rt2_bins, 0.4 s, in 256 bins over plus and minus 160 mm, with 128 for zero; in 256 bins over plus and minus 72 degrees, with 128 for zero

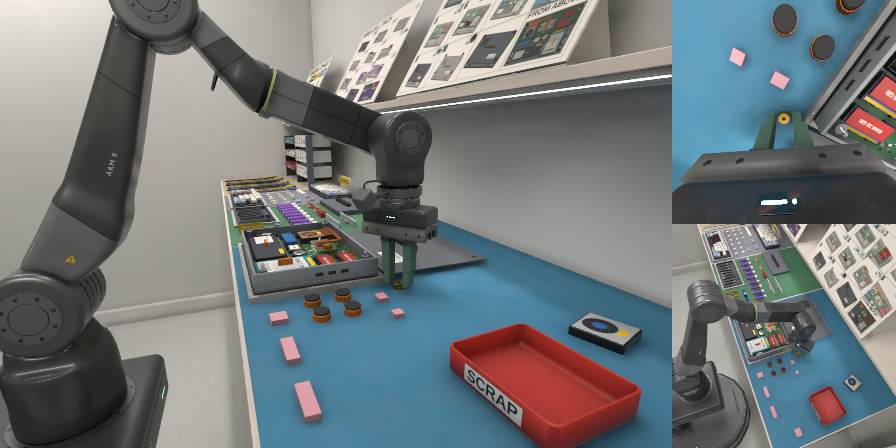R 575 -66 19, 0 0 -100, -57 82 0, 23. Base. Camera 321 -582 256, 27 93 -24, 96 -29 -3

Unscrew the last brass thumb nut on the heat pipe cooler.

0 122 141 171 128 128 66 201 128 128 128
